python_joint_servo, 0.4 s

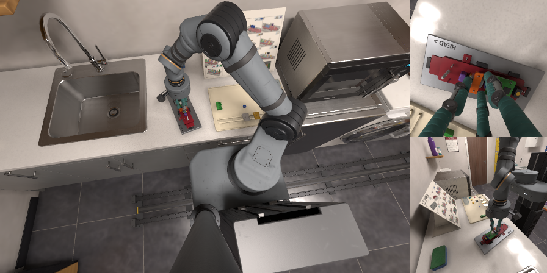R joints 40 -89 45 96 -11 44 53, 442 205 57, 0 0 -100, 27 96 0, 30. Torso joints 869. Base. Camera -5 160 767, 36 -5 -93, -15 -99 0
arm.servo_j([0.691, -1.554, 0.789, 1.683, -0.199, 0.773, 0.933])
arm.gripper.move(0.030)
torso.move(0.869)
base.move(0.000, 0.000, 0.000)

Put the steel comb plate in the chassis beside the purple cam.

arm.servo_j([0.678, -1.542, 0.744, 1.693, -0.222, 0.826, 0.915])
arm.gripper.move(0.068)
